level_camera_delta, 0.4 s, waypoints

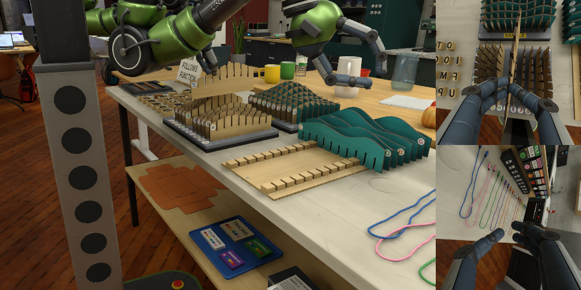R 244 94 552, 74 59 -32, 54 -81 -23, 12, tips 0 -15 145, 12 14 147, -12 14 147. L -18 173 1090, 32 89 34, 49 15 -86, 0, tips 0 8 144, 12 -7 146, -12 -7 146. Base. Camera 381, 0 36 93, 100 1 0

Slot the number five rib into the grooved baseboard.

R500500500500500500501t500500500i500501500m500501500 L487579519501491499500t500475484i500520489m500520489 B500500500
